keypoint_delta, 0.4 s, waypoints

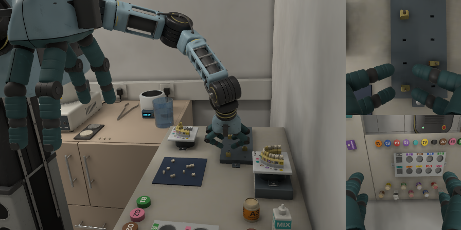R -127 114 332, 0 100 0, 23 0 97, 112, tips 19 -66 131, 19 66 131, -19 66 131, -19 -66 131. L 137 448 870, 8 93 37, 97 1 -24, 21, tips 19 18 109, 19 -19 109, -19 -19 109, -19 19 109. Base. Camera 489, -3 36 93, 100 8 0

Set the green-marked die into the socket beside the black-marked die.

R499500501t500500500i500500500m500500500r500500500 L502526498506500498497500499t500500500i500500500m500500500r500500500 B500500500
